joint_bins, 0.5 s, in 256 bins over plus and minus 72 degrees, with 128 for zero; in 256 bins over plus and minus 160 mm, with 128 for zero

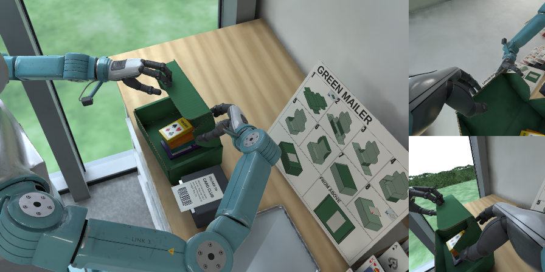R joints 65 42 -60 79 115 -54 4, 539 -110 991, -39 68 -62, 87 49 0, 78, tips 15 1 125, 21 93 126, 4 95 126. L joints 32 39 -44 122 11 -21 34, 503 40 1029, 58 -54 -61, -43 43 -80, 34, tips 15 -24 124, 21 -73 126, 3 -73 124. Torso joints 316. Base. Camera 70 -698 1908, 38 49 -79, 79 -62 -1

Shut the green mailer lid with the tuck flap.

128 127 128 127 128 128 128 179 128 131 128 128 125 128 128 124 128 147 133 114 136 128 102 118 137 129 135 128 128 120 128 128 121 129 128 128 128 128
